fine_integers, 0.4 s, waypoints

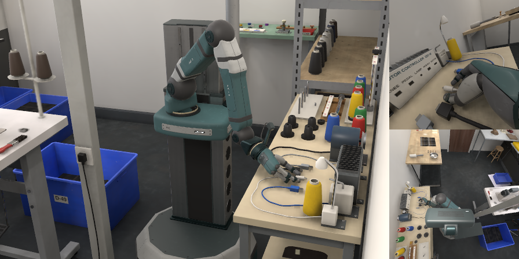R 321 507 791, -15 86 -48, 99 17 0, 16, tips 16 25 124, 16 68 125, 6 44 74. Base. Camera 1762 750 1612, -84 -35 -41, -37 93 -4
32094,50719,79055,-14117,-16727,-8318,1588,1634,2514,12444,1589,6840,12540,620,4363,7423,0,0,0

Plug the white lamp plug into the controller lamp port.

32099,50703,78898,-14169,-16736,-8304,553,1510,3334,12463,1555,6130,12576,602,4358,7444,0,0,0
